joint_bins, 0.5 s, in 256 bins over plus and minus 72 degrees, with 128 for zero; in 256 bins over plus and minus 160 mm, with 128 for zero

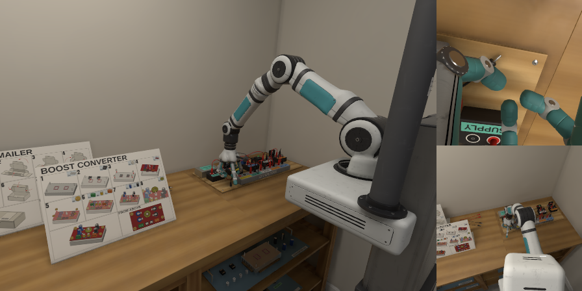R joints 1 53 85 2 44 -50, 658 -2 73, -3 2 -100, 67 74 0, 22, tips 0 -19 133, 113 -37 129, 11 16 133, -11 15 133, -113 -37 129. Torso joints 814. Base. Camera -198 746 570, 76 -59 -28, -61 -79 4

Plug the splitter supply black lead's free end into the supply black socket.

129 133 124 125 125 129 36 128 128 128 128 128 128 128 128 128 128 128 128 128 128 128 128 128 128 128
